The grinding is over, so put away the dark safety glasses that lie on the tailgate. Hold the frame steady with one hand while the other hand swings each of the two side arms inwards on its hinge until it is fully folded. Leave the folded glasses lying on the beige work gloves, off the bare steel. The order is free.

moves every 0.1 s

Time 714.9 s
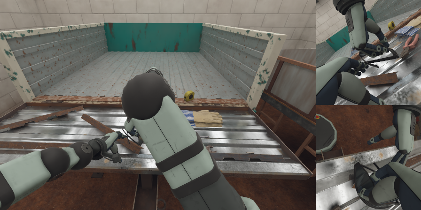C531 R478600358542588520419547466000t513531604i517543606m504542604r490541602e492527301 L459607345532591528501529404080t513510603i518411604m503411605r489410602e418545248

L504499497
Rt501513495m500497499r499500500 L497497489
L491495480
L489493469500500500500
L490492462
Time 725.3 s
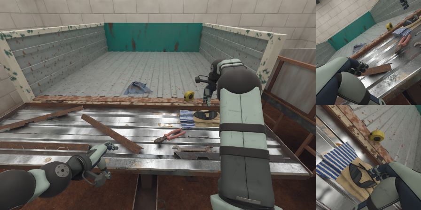C531 R557589403497596472513528595081t512490603i518589604m503589605r489591602e541531321 L455603327532591528501529404080t513510603i518411604m503411605r489410602e407538234

done
